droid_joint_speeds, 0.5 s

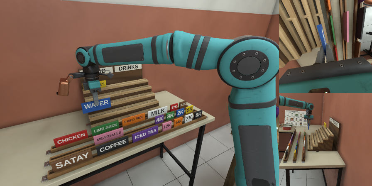R joints -53 12 84 0 84 -54, 494 576 155, 0 1 -100, -96 -29 0, 7. Base. Camera -137 458 463, 91 -15 -40, -17 -99 -2

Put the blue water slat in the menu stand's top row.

[0.32, 0.07, -0.18, 0.00, 0.11, -0.32, 1.00, 0.000, 0.000, 0.000]
